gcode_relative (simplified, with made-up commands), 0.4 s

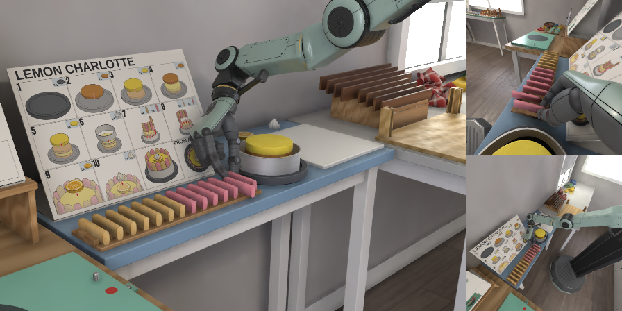R 549 -267 34, -33 33 -88, 76 65 -4, 0, tips 19 45 149, 21 72 150, 8 53 86, -14 48 77. Base. Camera 548 978 486, -1 -95 -32, -100 0 2

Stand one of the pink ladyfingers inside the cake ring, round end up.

G91 G1 X0.1 Y-0.3 Z8.1
M100 (thumb) 0.0 1.1 -0.2
M100 (middle) 0.0 0.2 -5.6
M100 (ring) 0.0 1.1 -4.2
